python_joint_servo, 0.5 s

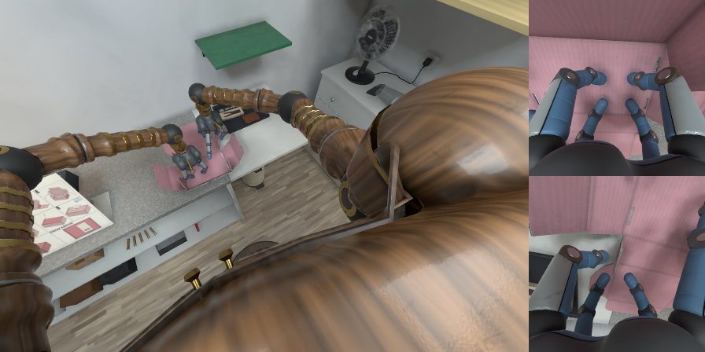R joints 25 66 -86 67 65 -83 -15, 803 -129 71, 1 0 -100, 54 84 0, 46, tips 0 -32 179, 146 0 157, 0 33 179, -32 0 179. L joints 18 84 -123 82 88 -57 22, 693 45 21, 0 0 -100, -71 70 0, 56, tips 0 38 179, 38 0 179, 0 -38 179, -38 0 179. Torso joints 523. Base. Camera 92 -34 848, 40 -24 -88, -51 -86 0
right.servo_j([0.434, 1.145, -1.506, 1.167, 1.137, -1.452, -0.259])
right.gripper.move(0.046)
right.move_thumb(0.000, -0.032, 0.179)
right.move_index(0.146, 0.000, 0.157)
right.move_middle(0.000, 0.033, 0.179)
right.move_ring(-0.032, 0.000, 0.179)
left.servo_j([0.310, 1.473, -2.148, 1.431, 1.540, -0.988, 0.384])
left.gripper.move(0.056)
left.move_thumb(0.000, 0.038, 0.179)
left.move_index(0.038, 0.000, 0.179)
left.move_middle(0.000, -0.038, 0.179)
left.move_ring(-0.038, 0.000, 0.179)
torso.move(0.523)
base.move(0.000, 0.000, 0.000)

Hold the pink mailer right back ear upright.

right.servo_j([0.436, 1.146, -1.506, 1.171, 1.137, -1.453, -0.256])
right.gripper.move(0.024)
right.move_thumb(0.000, -0.019, 0.178)
right.move_index(0.145, 0.000, 0.157)
right.move_middle(0.000, 0.022, 0.177)
right.move_ring(-0.025, 0.000, 0.179)
left.servo_j([0.307, 1.458, -2.156, 1.419, 1.536, -0.979, 0.378])
left.gripper.move(0.057)
left.move_thumb(0.000, 0.039, 0.180)
left.move_index(0.035, 0.001, 0.180)
left.move_middle(0.001, -0.039, 0.179)
left.move_ring(-0.037, 0.000, 0.179)
torso.move(0.522)
base.move(0.000, 0.000, -0.001)
